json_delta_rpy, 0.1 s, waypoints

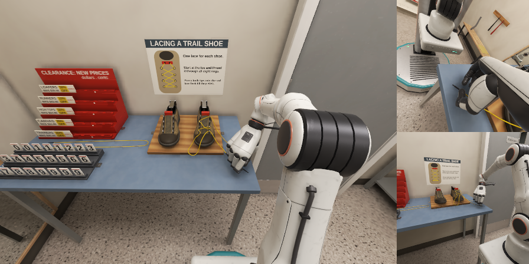R 486 -31 9, -1 2 -100, -74 67 1, 3, tips 25 49 155, 25 85 157, 9 62 105, -14 57 94, -30 55 84. Base. Camera 27 158 587, 78 1 -63, 2 -100 0

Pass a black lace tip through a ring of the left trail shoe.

{"arm": {"position": {"x": -0.7, "y": 0.0, "z": 0.6}, "thumb": {"thumb_x": 0.0, "thumb_y": 0.1, "thumb_z": -0.4}, "index": {"index_x": -0.1, "index_y": -0.2, "index_z": 0.0}, "middle": {"middle_x": -0.1, "middle_y": 0.2, "middle_z": 0.3}, "ring": {"ring_x": -0.1, "ring_y": 0.0, "ring_z": 0.9}, "little": {"little_x": 0.4, "little_y": 0.0, "little_z": 0.0}}, "base": {"forward": 0.3, "left": -0.6, "turn_left": 0.0}}
